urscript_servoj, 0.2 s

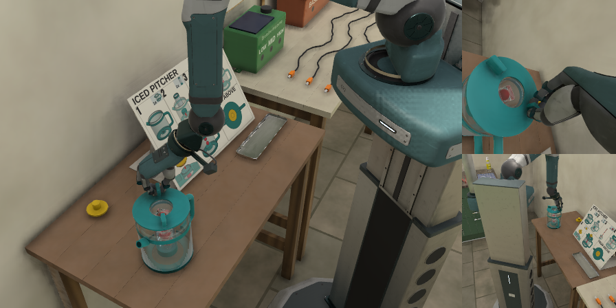R joints 26 63 116 -39 -19, 497 -207 184, -2 -21 -98, 98 -18 2, 4, tips 16 37 124, 22 56 125, 4 56 125. Torso joints 935. Base. Camera 679 581 974, -32 -68 -65, -90 43 0
servoj([0.4493, 1.0923, 2.0310, -0.6767, -0.3332])
rq_move(244)
set_thumb([0.016, 0.037, 0.124])
set_index([0.022, 0.056, 0.125])
set_middle([0.004, 0.056, 0.125])
set_torso([0.935])
set_base([0.000, 0.000, 0.0000])

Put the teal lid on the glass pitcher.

servoj([0.4489, 1.1380, 2.0020, -0.6982, -0.3300])
rq_move(255)
set_thumb([0.017, 0.058, 0.116])
set_index([0.020, 0.042, 0.119])
set_middle([0.004, 0.048, 0.122])
set_base([0.000, 0.000, 0.0001])
